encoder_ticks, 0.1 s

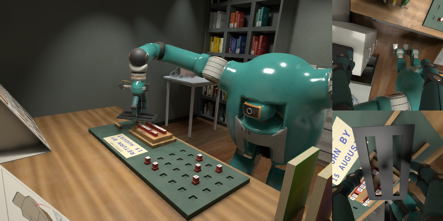R joints 140 115 -111 121 -79 86 0, 389 -419 90, -1 0 -100, -86 -52 1, 88, tips 0 -56 145, 12 49 147, -12 49 147. L joints 150 97 -73 118 -46 115 -26, 329 277 321, 0 -1 -100, -1 -100 1, 126, tips 0 75 145, 12 -74 147, -12 -74 147. Torso joints 367. Base. Camera 1002 219 376, -75 -60 -29, -63 77 4
3639,3360,785,3426,1151,3022,2048,88,0,-56,145,12,49,147,-12,49,147,3756,3147,1223,3392,1520,3353,1757,126,0,75,145,12,-74,147,-12,-74,147,367,0,0,2048

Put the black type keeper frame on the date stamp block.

3631,3336,796,3444,1158,3011,2196,73,0,-48,146,12,43,147,-12,42,147,3756,3147,1223,3392,1520,3353,1756,126,0,75,145,12,-74,147,-12,-74,147,367,0,0,2048
